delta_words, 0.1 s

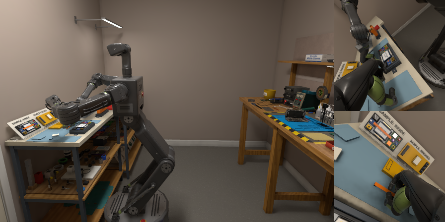R -744 517 1504, 0 100 0, -100 0 6, 0, tips 18 35 106, 19 55 108, 6 43 69, -10 41 62, -21 40 56. L -635 440 1277, 0 100 0, -6 0 -100, 30, tips 16 -16 107, 16 -78 108, 6 -44 74, -10 -40 66, -21 -39 60. Base. Camera 518, 0 25 97, 100 1 0

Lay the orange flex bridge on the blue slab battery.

R up 3t501502499i500498499m500500499r500500500l500500500 L right 0 close 1t500499500i500500500m500500499r500500500l499500499
